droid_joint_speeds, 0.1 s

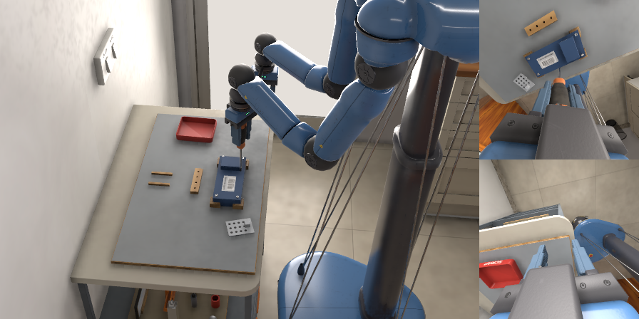R joints 46 -4 100 0 -96 49, 310 -453 101, 0 0 -100, -100 9 0, 50. L joints -45 15 98 0 -113 5, 387 -94 215, 0 0 -100, -65 -76 0, 33. Torso joints 828. Base. Camera 376 1392 1468, 1 -74 -67, -100 -1 0

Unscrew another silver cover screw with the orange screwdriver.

[0.00, 0.00, 0.00, 0.00, 0.00, 0.00, 0.47, 0.20, -0.15, 0.23, -0.01, -0.09, -2.08, 1.00, 0.000, 0.000, 0.000, 0.00]
